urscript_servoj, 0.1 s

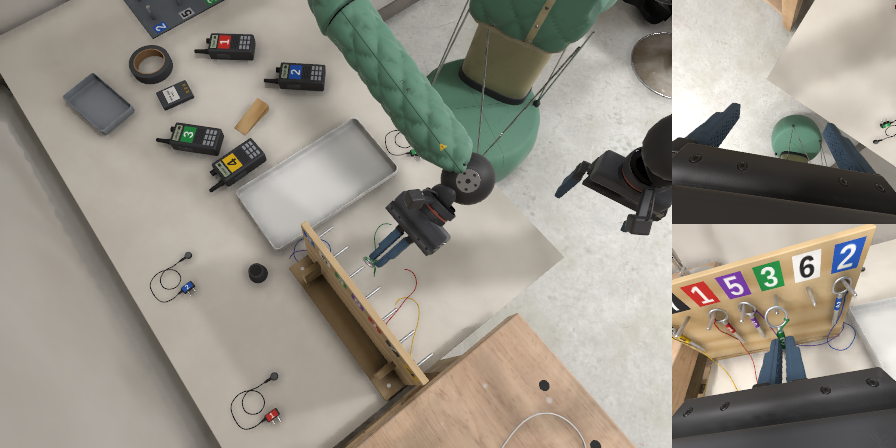R joints 109 16 -111 92 49 -83 104, 949 22 131, 79 -31 -52, -36 -93 0, 7. L joints 113 57 -96 111 106 -98 55, 696 298 202, 0 0 -100, 0 -100 0, 110. Torso joints 463. Camera 1172 72 916, -28 -18 -94, -53 85 0
servoj([1.9010, 0.2820, -1.9396, 1.6070, 0.8494, -1.4446, 1.8219]) # right
rq_move(239) # right
servoj([1.9711, 0.9953, -1.6675, 1.9405, 1.8530, -1.7122, 0.9548]) # left
rq_move(0) # left
set_torso([0.463])

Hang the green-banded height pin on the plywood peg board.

servoj([1.8919, 0.2745, -1.9718, 1.5950, 0.7554, -1.4411, 1.8558]) # right
rq_move(255) # right
